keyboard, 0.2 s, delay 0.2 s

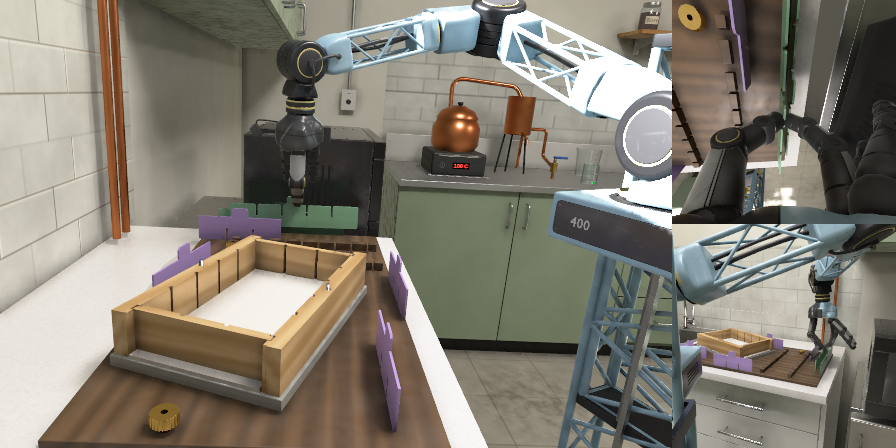R -71 224 1048, 0 99 10, -2 -10 99, 0, tips 0 -11 175, 30 116 164, 0 8 177, -30 118 163. Camera 331, 2 26 96, 100 -6 0

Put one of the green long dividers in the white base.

> r14 index 0 -5 3 ring 0 -5 3
